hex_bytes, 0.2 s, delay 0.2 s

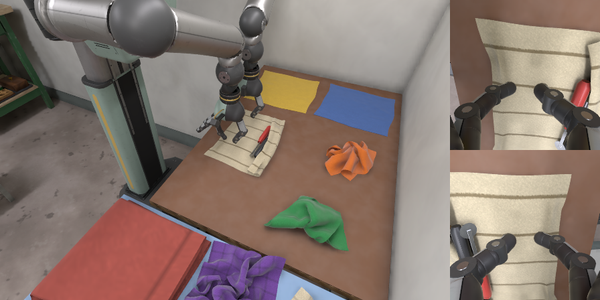R 6 580 653, -1 100 0, -89 0 45, 21, tips 0 -20 145, 23 102 129, 0 19 147, -23 103 129. L 73 581 789, 0 100 1, 89 0 -45, 20, tips 0 20 145, 23 -103 129, 0 -18 147, -23 -103 129. Base. Camera 1429, -1 70 71, 100 2 0

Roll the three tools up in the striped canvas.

7D97AF801800800800D4A8008008008008008008008008008008008007D484E802800800800D79800800800800800800800800800800800800800800800
